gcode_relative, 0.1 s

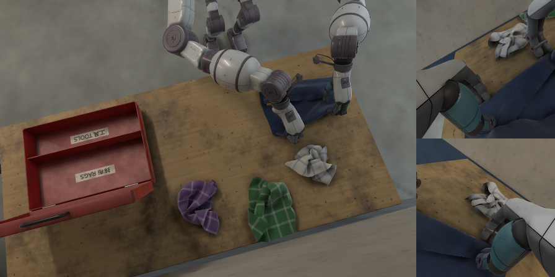R 981 -56 821, 1 8 -100, 99 14 2, 31, tips 21 32 153, 30 84 154, 6 83 154. L 929 136 823, 6 -9 -99, -100 -1 -6, 34, tips 21 -31 153, 30 -85 155, 6 -86 154. Base. Camera 1279 -448 2020, -29 5 -96, 30 95 -4

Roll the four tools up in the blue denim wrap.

T1 G91 G1 X1.0 Y-0.3 Z-0.1 A0.0 B0.0 C0.0 S24.4
T1 M100 (thumb) 0.1 1.9 0.0
T1 M100 (index) 0.0 -1.7 0.0
T1 M100 (middle) 0.0 -2.3 0.0
T2 G91 G1 X0.0 Y0.0 Z0.0 A0.0 B0.0 C0.0 S35.8
